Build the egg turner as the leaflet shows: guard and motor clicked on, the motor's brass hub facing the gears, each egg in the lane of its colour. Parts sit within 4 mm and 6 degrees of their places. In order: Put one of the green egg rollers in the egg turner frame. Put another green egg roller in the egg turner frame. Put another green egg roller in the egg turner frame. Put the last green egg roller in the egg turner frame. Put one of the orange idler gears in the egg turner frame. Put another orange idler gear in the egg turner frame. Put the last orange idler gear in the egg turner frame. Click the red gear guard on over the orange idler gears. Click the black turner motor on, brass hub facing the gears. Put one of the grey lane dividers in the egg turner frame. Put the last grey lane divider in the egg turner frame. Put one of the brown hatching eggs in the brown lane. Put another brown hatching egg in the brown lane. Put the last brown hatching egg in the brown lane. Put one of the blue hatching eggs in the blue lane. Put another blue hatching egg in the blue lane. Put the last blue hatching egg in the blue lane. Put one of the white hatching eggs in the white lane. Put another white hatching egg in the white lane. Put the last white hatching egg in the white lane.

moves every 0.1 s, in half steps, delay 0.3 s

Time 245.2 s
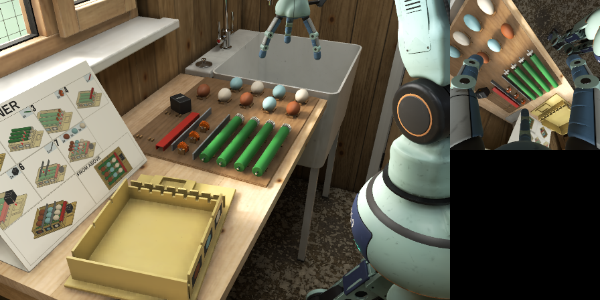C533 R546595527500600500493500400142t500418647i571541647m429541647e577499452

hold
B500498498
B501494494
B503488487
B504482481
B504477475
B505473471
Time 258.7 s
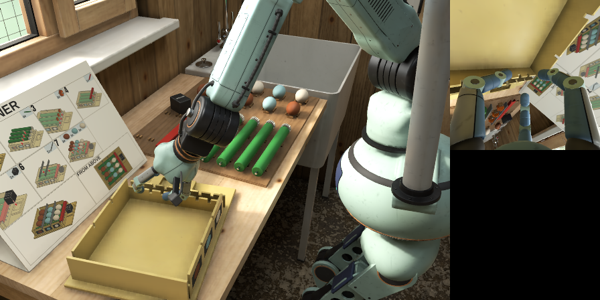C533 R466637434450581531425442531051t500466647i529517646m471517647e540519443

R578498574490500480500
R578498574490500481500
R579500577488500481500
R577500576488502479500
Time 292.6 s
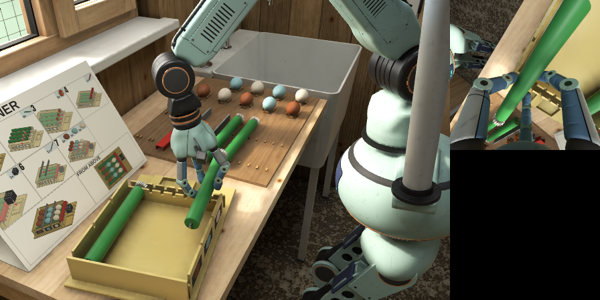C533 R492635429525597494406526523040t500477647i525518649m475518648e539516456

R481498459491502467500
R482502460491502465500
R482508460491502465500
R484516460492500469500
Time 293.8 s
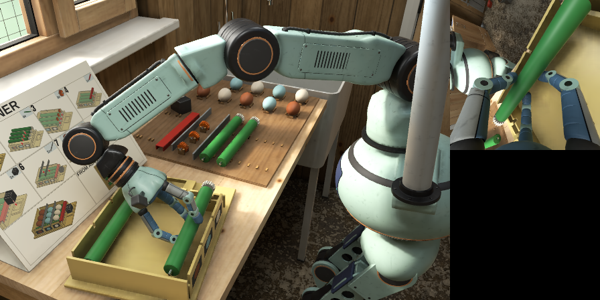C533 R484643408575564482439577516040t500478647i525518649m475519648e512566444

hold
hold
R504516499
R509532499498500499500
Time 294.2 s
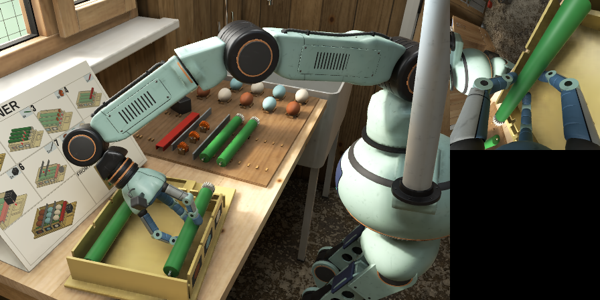C533 R484644408575564481439577516040t500478647i525518649m475519648e512567444

R507532498
R502524501
R500514500
hold
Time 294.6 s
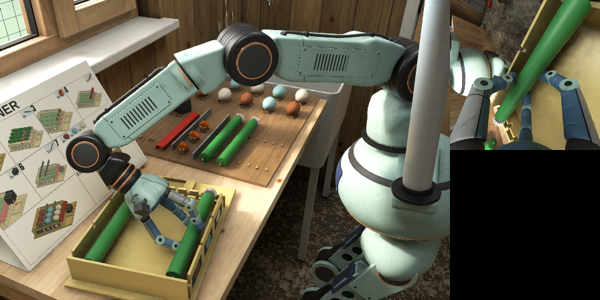C533 R485648407575563481439578516040t500478647i525518649m475519648e512569444

hold
Rt500495500i505503500m495503500
Rt500495499
Ri505503500m495503500
Rt500497500i506503501m494503501
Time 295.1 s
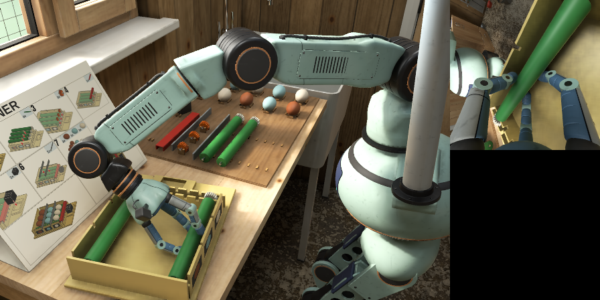C533 R485650407575563481439578515040t500478647i525518649m475518648e512571443

Rt500500501i507504501m493504501
Ri507505501m493505501
Ri506506501m494506501
Rt500501500i505507501m495507501
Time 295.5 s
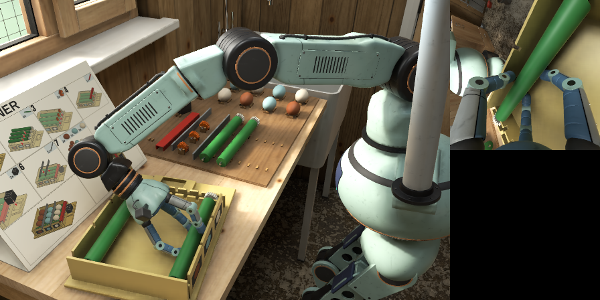C533 R485650407575563481439578515051t500472647i530520649m470520648e512571443

Ri504508500m496508500
hold
hold
hold
R481488506i501501500m499501500
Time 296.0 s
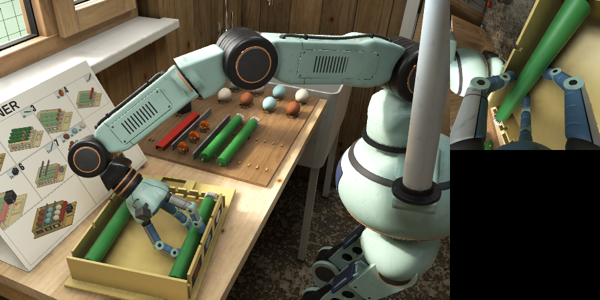C533 R485650407575563481439578515054t500473647i533522649m467522649e512570443

R466472513
R477456530502502505500t500491500i501498500m499498500
R499452551504504512500t500492500i498496499m502496499
R520460575507504522500i496494498m505494498
R532476594510504527500i495495498
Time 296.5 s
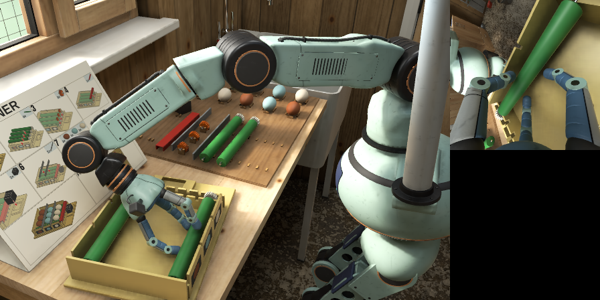C533 R481646409575564481438577516058t500473647i534524649m465524648e511570445

R536486602510504527500m503497499
R535490604511504527500
R536494602511504527500t500500499m501499500
R536494602511504527500
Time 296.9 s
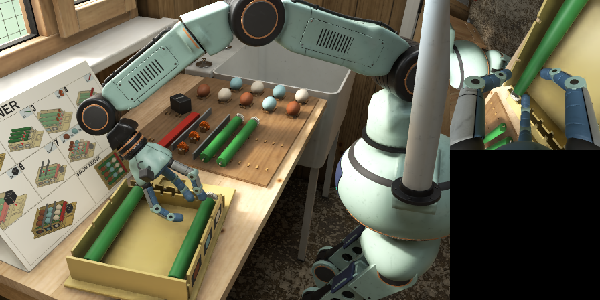C533 R484639423565574482429567521055t500466647i531519647m469519647e516548453

R536496602511504527500i500499500
R536496602511504527500
R536496602511504527500
R537498600511504527500
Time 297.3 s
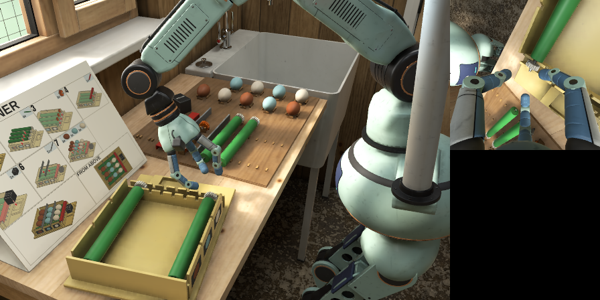C533 R492638446548587485418550528053t500466646i530518647m470518647e527527465

R536498602511504527500
R536498602511504527500
R536502602511504527500
R535506599510504527500
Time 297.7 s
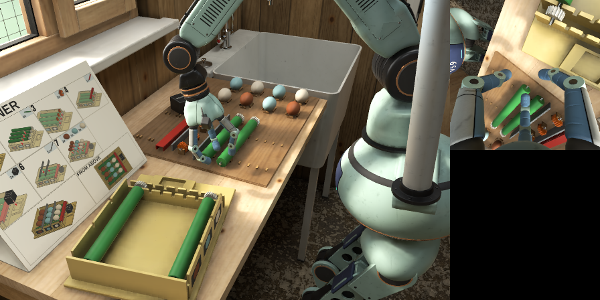C533 R499638468528596491411529534053t500466646i530517647m471518647e541514474

R531512592510504525500
R528518582510504520500
R522526559507502515500
R513530541505502510500
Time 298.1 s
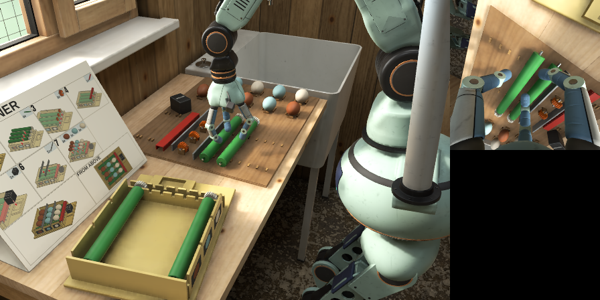C533 R506638491507600497408508539053t500466646i530517647m471518647e553506482

R506522519504502506500
R502510507
hold
hold
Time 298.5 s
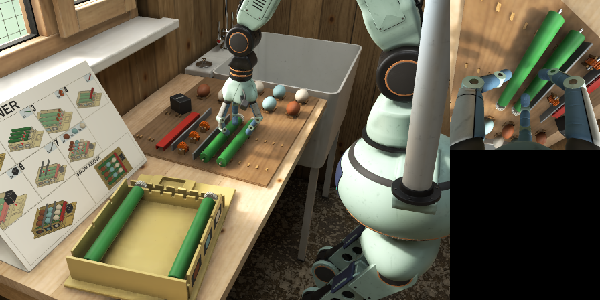C533 R511643504495600502409494541053t500466646i530517647m471518647e555506487

hold
R500518500
R500534500
R500536500
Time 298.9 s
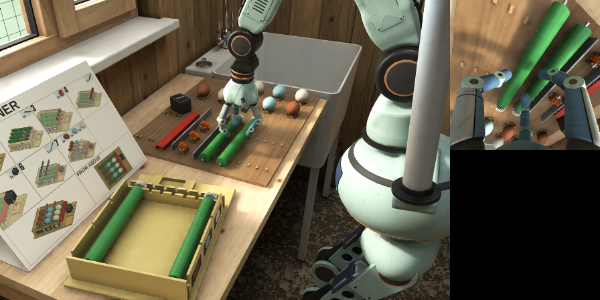C533 R511645505494600503409493541053t500466646i530517647m471518647e554506488

R500528500
R500516500
hold
hold
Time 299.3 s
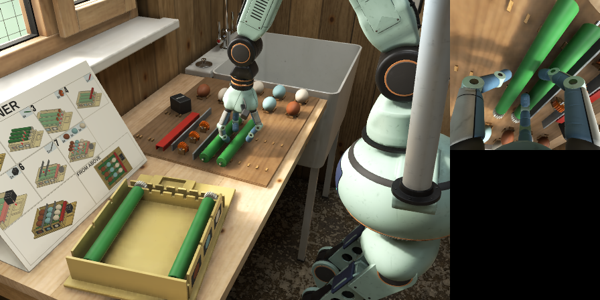C533 R511650505494600503409493541053t500466646i530517647m471518647e550509489

hold
Rt500504502i497498501m503498501
hold
Rt500504501i496498500m503498500
Rt500507500i495498500m504497500
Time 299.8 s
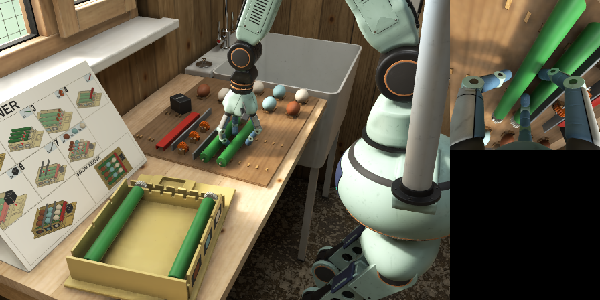C533 R511652505494600503409493541052t500466646i530517647m471517647e549511490

Rt500507500i495497500m505497500
Rt500508499i495497500
Rt500509498i495496499m505496499
Rt500512496
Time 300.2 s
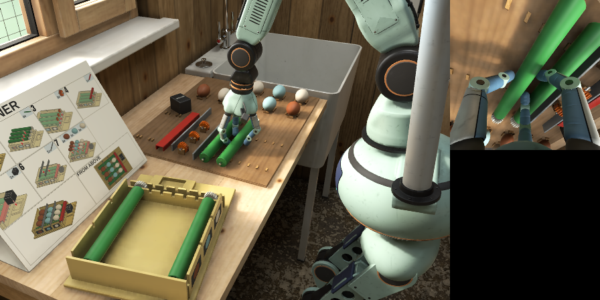C533 R511652505494600503409493541042t500472648i525515647m474515647e549511490

Rt500513496
Rt500513495i497496499
Rt500513495m503495499
hold
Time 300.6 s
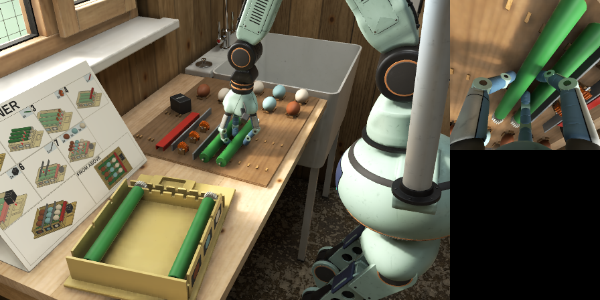C533 R511652505494600503409493541039t500474648i524515648m476516648e549511490

R499500502
R499490502
R500478500
R500466500
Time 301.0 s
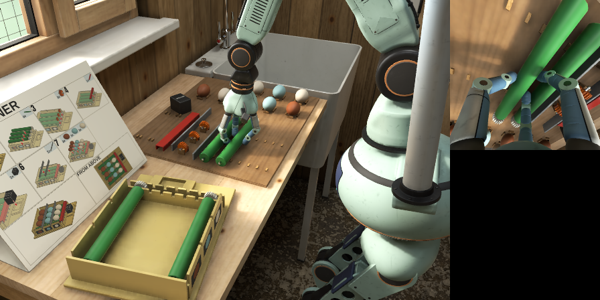C533 R511652505494600503409493541039t500476648i524517648m476517648e549510490

R501464498
R500476500
R500492500
hold
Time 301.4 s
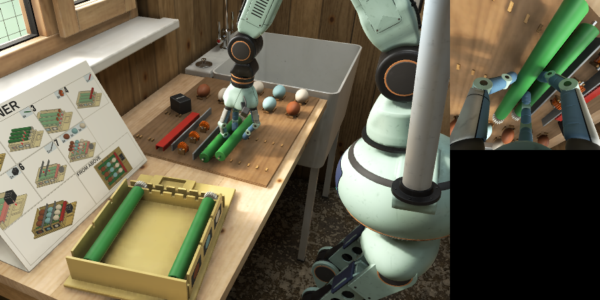C533 R511647506494600503409493541039t500476648i524517648m476517648e552508489

hold
R484490473500498500500
R469480444500496500500
R457480423499496497500
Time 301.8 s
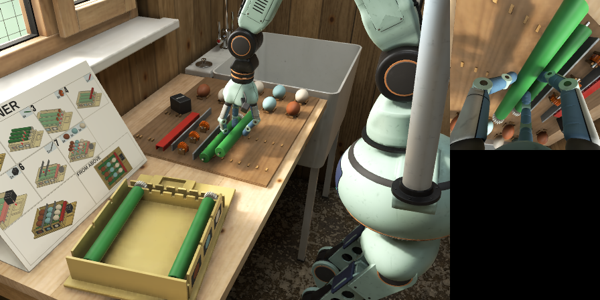C533 R511645505494600503409493541039t500476648i524517648m476517648e554506488

R449488412499494497500
R445492409498494499500
R446494407498494499500
R448494407499494497500
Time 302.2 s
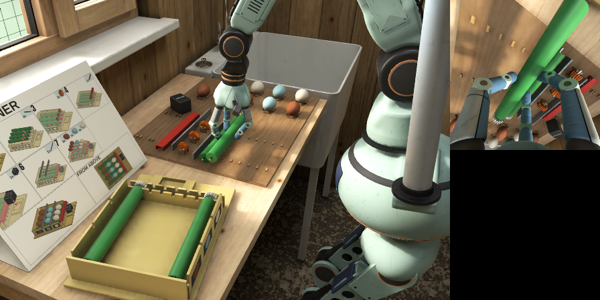C533 R503641493495600503408494539039t500476648i524517648m476517648e554506483

R448496407499494497500
R446496407498494499500
R448496407498496499500
R446496407498496499500
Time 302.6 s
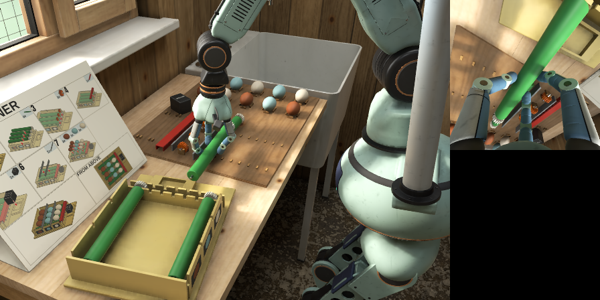C533 R492640472496600503406496534039t500476648i524517648m476517648e548508474

R446496407496494499500
R444496406496494499500
R445496409498494499500
R446496407498494499500
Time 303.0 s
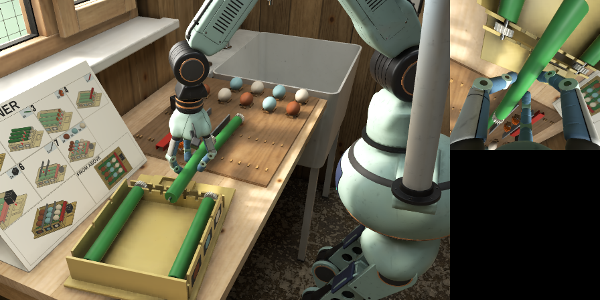C533 R480639452497600502405497531039t500476648i524517648m476517648e542513465

R448498407498494499500
R449502410498494499500
R454506420498496499500
R463512436498496499500
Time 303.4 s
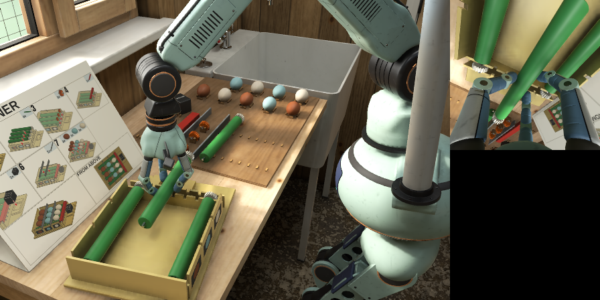C533 R467638429499600501403499526039t500476648i524517648m476517648e533523452

R473516456
R485510476
R494504492
hold
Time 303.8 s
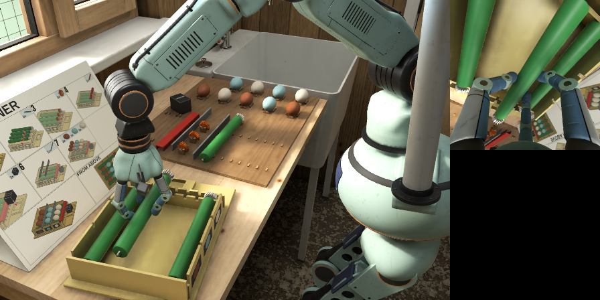C533 R459641415500600501403500523039t500476648i524517648m476517648e527533445

hold
hold
R500516500
R498532499
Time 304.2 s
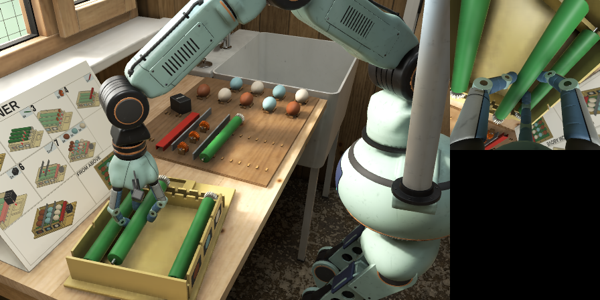C533 R458641414500600500403500523039t500476647i524517648m476517648e527534444

R499534502
R499524502
R500514500
hold
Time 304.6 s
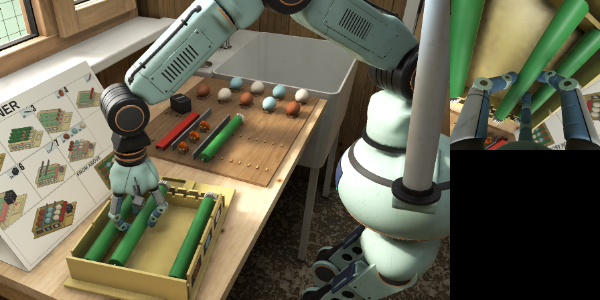C533 R458647414500600500403500524039t500476647i524517648m476517648e525536443

hold
hold
Rt500496499i505503500m495503500
hold
Rt500496499
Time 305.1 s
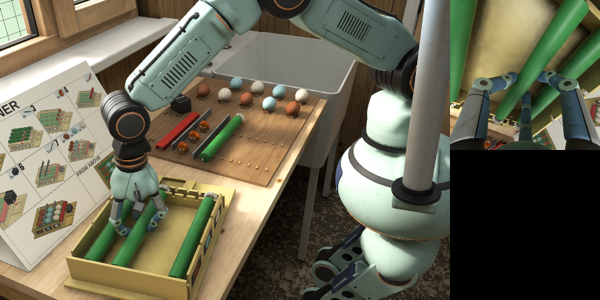C533 R458648414500600500403500524039t500476647i524517648m476517648e525537443

Rt500494500i505502500m495502500
Rt500497500i504500499m496500499
Rt500499500i504500499m496500499
Rt500502500i504500499m496500499
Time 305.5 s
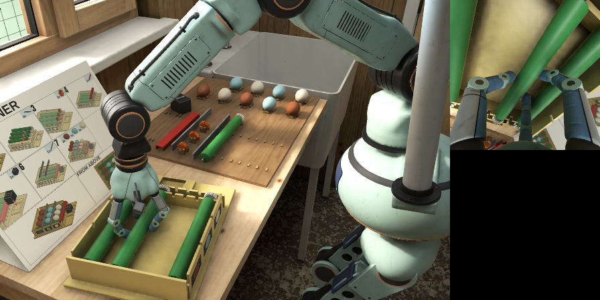C533 R458648414500600500403500524049t500472646i528520648m471520649e525537443

Ri504501499m496501499
hold
hold
Ri501500500
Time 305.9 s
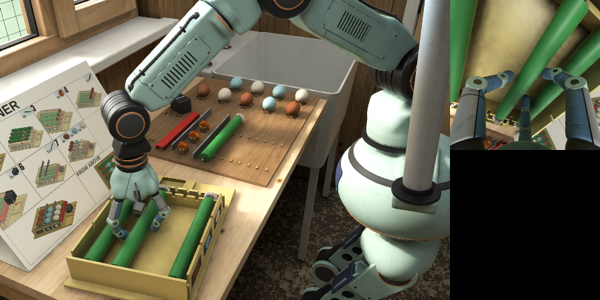C533 R458648414500600500403500524056t500471646i533520647m466520647e525537443

hold
R500496500t500495500i496497500m505497500
R500476500
R504454508t500496500i495497500m505497500
R517450536502502501500m503498500
R530458570503504503500
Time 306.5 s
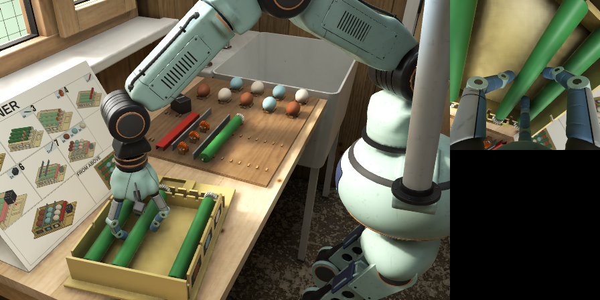C533 R458648414500600500403500524058t500470647i535520647m465520647e525537443

R540472591502504505500
R542486596501506504500
R542494598501506503500
R542498598503506503500
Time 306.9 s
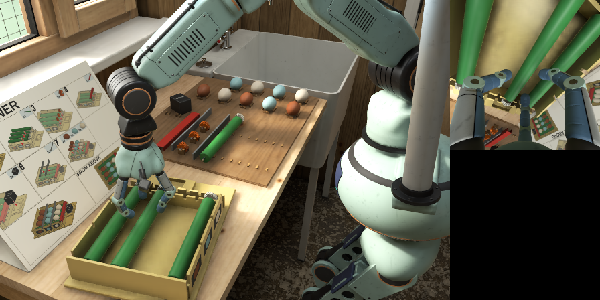C533 R461639422498600501403498525053t500466647i530518647m470517647e530528448

R544500598503506503500
R546500599502504505500
R544500598502504505500
R543500600503506503500
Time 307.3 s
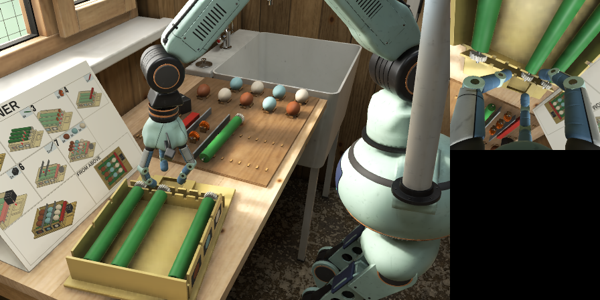C533 R470637443495600502404494529052t500466647i530517647m471517647e537517459

R543500600503506503500
R542500598502506505500
R542502598502506505500
R544502598503506503500
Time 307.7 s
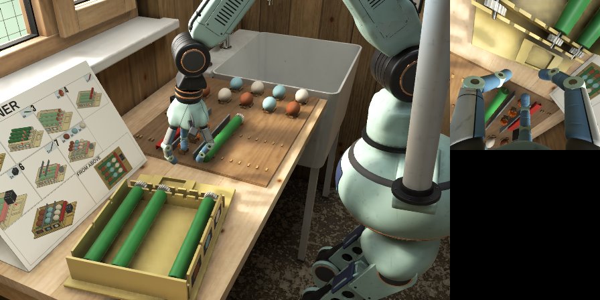C533 R480637464491600503406491532052t500466647i530517647m471517647e545511469

R542504596503506503500
R542508596503506503500
R540514591503506503500
R533518580503504503500
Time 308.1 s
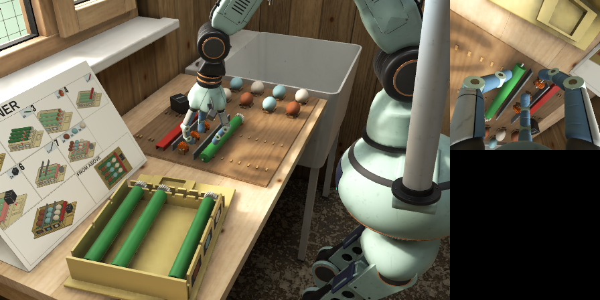C533 R489637486488599505408487536052t500466647i530517647m471517647e551507478

R526528558501502503500
R514530537501502503500
R508522520
hold
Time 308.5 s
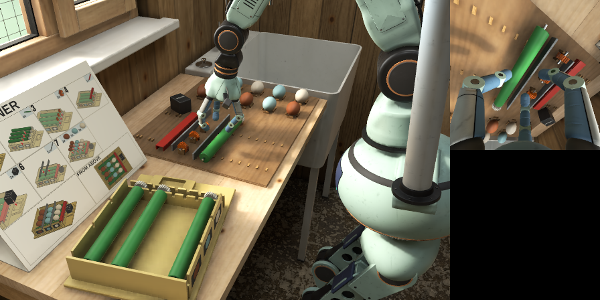C533 R498640505485599506410484539052t500466647i530517647m471517647e554506486

hold
hold
hold
R500520500
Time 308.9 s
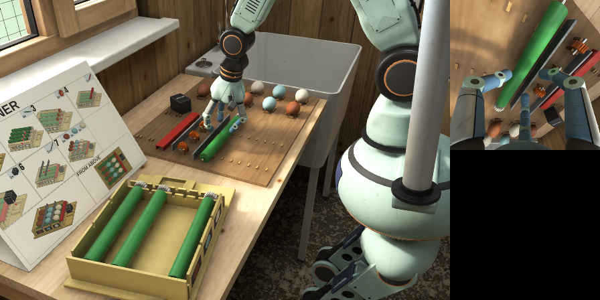C533 R500644510484598507410483540052t500466647i530517647m471517647e552508489

R501534498
R501526498
R500508500
hold
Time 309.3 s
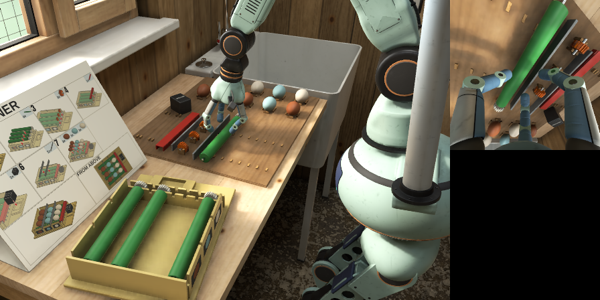C533 R500646510484598507410482540052t500466647i530517647m471517647e551509489

hold
R500506500
R500512500
R500514500
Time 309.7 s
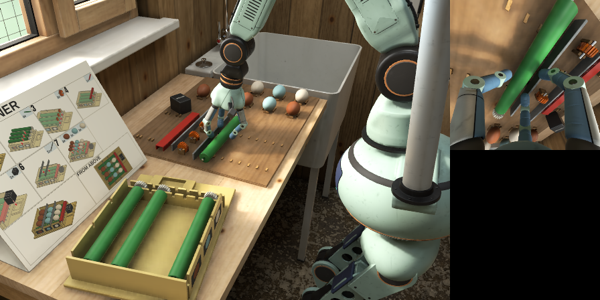C533 R500649510484598507410482540052t500466647i530517647m471517647e549511490

R499512502
hold
hold
hold
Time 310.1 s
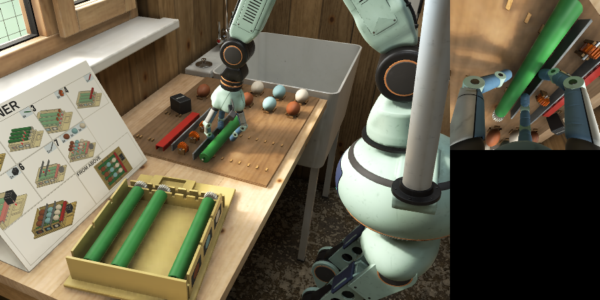C533 R500651510484598507410483540052t500466647i530517647m471517647e547512491

Rt500504502i497498501m503498501
hold
Rt500505501i496497500m504497500
Rt500508499i495497499m505497499
Rt500508499i495497499m505497499
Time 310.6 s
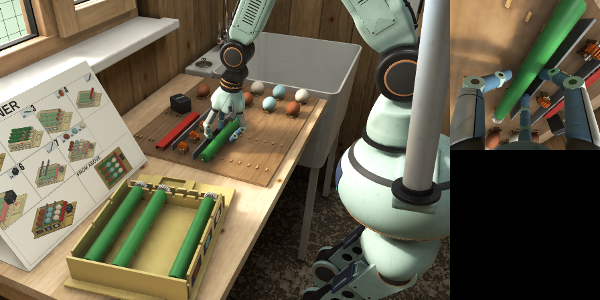C533 R500652510484598507410482540051t500467647i529517647m471517647e547512491

Rt500508498i495497499m505496499
Rt500509497
Rt500511497
Rt500511496i497496499
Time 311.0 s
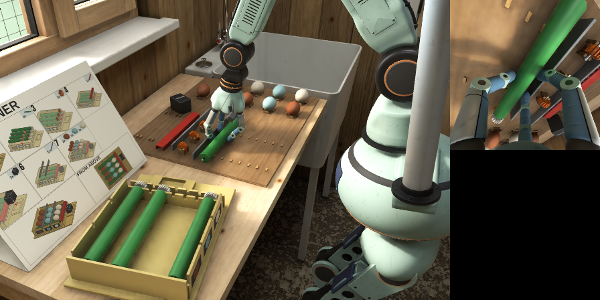C533 R500652510484598507410483540041t500473648i525515647m475515647e547512491

Rt500511496i498496500
Rt500512495m503495499
hold
R500498500
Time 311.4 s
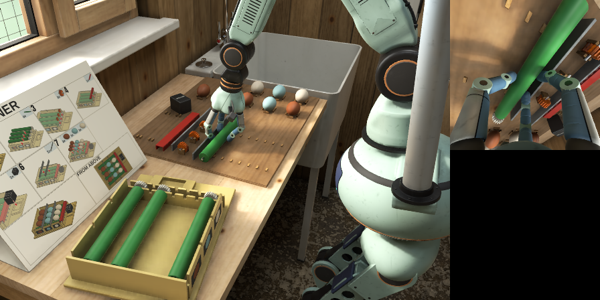C533 R500652510484598507410483540040t500475648i524517648m475516648e547512491

R503490499
R505480498
R505468498
R501462498
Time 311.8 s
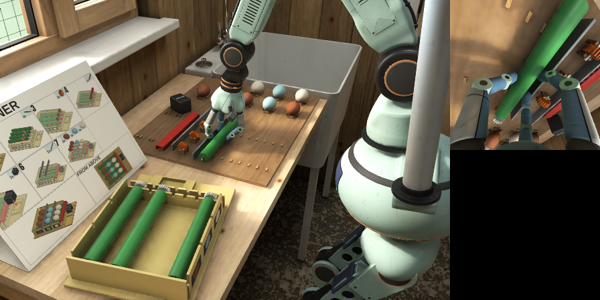C533 R500652510484598507410483540040t500477647i525518648m475518648e547512491

R500474500
R499490502
hold
hold
